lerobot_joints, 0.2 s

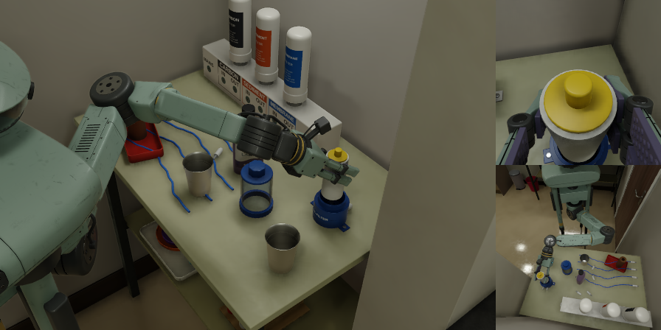R joints -31 98 76 123 124 73 -67, 726 -304 148, 68 -41 -60, -52 -85 -1, 45. Torso joints 586. Base. Camera -130 -639 963, 62 41 -67, 56 -83 0
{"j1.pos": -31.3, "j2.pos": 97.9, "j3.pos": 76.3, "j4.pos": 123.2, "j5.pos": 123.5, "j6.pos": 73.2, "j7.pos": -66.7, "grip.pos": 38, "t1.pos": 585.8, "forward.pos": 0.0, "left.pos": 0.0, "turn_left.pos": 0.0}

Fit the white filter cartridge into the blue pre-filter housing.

{"j1.pos": -31.4, "j2.pos": 97.9, "j3.pos": 77.1, "j4.pos": 123.4, "j5.pos": 124.1, "j6.pos": 72.7, "j7.pos": -67.3, "grip.pos": 31, "t1.pos": 585.8, "forward.pos": -0.1, "left.pos": 0.2, "turn_left.pos": 0.0}
